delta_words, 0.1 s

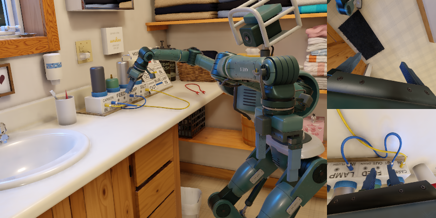R -198 333 1625, -49 86 12, -23 0 -97, 32. L 233 320 658, 0 100 0, 25 0 -97, 110. Base. Camera 442, -1 26 96, 100 5 0

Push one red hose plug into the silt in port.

R right 24 up 5 away 18 ccw 9 L right 0 B500500500
